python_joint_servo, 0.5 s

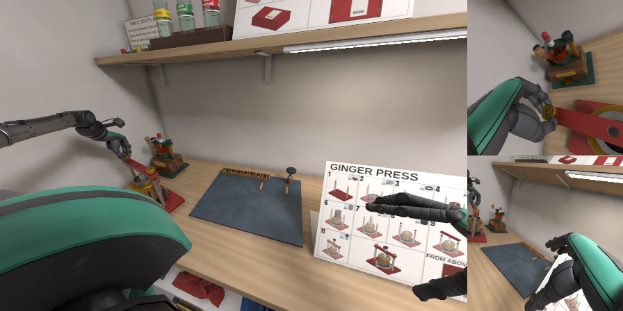R joints 66 65 -61 131 106 -29 -3, 373 1 272, -4 64 -77, 49 68 54, 96, tips 15 -12 123, 21 106 124, 4 106 125, -13 107 122, -28 104 102. L joints 67 126 -78 73 107 -48 1, 157 825 223, 0 0 -100, -60 -80 0, 19, tips 20 -30 124, 23 -67 125, 5 -61 124, -10 -43 56, -22 -42 51. Torso joints 294. Base. Head 46 26. Camera 97 67 526, 59 64 -48, 71 -70 -5
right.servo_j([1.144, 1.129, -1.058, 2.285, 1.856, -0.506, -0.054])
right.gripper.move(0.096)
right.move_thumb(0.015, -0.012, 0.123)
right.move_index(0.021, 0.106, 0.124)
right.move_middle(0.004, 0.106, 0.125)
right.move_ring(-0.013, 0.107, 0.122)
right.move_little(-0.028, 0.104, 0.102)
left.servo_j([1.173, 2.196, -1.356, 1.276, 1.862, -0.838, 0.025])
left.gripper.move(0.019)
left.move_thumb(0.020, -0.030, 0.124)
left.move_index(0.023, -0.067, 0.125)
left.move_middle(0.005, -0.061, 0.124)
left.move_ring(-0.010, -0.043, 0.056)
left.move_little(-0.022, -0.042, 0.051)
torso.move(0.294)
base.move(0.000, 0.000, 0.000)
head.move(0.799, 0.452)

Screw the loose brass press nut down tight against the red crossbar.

right.servo_j([1.142, 1.128, -1.057, 2.281, 1.860, -0.507, -0.059])
left.servo_j([1.241, 2.175, -1.363, 1.233, 1.916, -0.882, -0.154])
left.gripper.move(0.005)
left.move_thumb(0.009, -0.055, 0.113)
left.move_index(0.022, -0.052, 0.120)
left.move_middle(0.006, -0.054, 0.121)
left.move_ring(-0.010, -0.042, 0.056)
left.move_little(-0.021, -0.042, 0.051)
head.move(0.797, 0.450)
